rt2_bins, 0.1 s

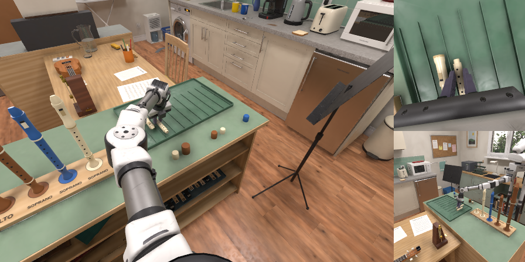R 966 230 31, 26 21 -94, 63 -78 0, 18. Base. Camera 253 4 644, 72 3 -69, 5 -100 0

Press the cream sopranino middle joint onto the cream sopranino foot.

0 125 128 139 126 125 135 255 128 128 128
